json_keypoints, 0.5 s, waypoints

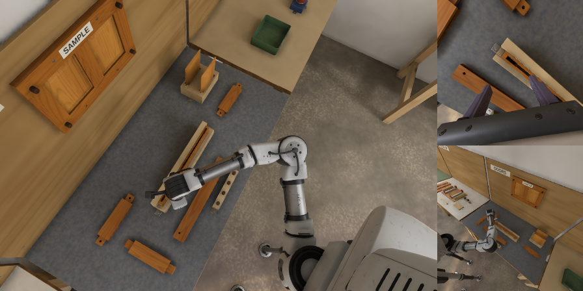R 710 52 131, 14 2 -99, 88 -46 11, 74. Base. Camera 527 160 1143, 16 -35 -92, -79 -61 9
{"arm": {"points": [693.0, 49.0, 250.1, 668.6, 73.7, 126.0, 751.1, 30.3, 136.6]}, "base": [0.0, 0.0, 0.000]}

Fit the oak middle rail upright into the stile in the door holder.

{"arm": {"points": [613.9, 205.6, 218.4, 622.3, 252.8, 98.8, 666.9, 170.6, 106.3]}, "base": [-0.1, 0.0, 0.000]}
